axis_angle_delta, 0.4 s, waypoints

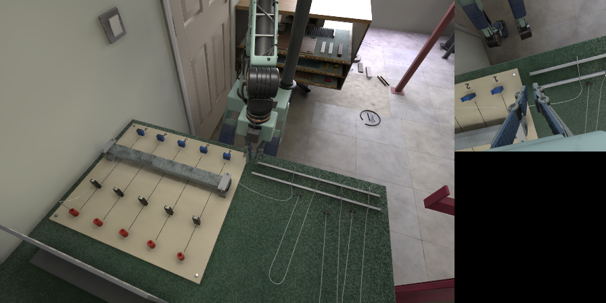R 440 116 66, 0 -1 -100, -2 100 -1, 15. Base. Camera 873 201 644, -58 -23 -78, -35 94 -2

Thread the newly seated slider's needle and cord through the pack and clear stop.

position: 0.1 12.9 -1.3; rotation: 0.98 0.12 0.13 0.5
base: 0.0 0.0 0.0
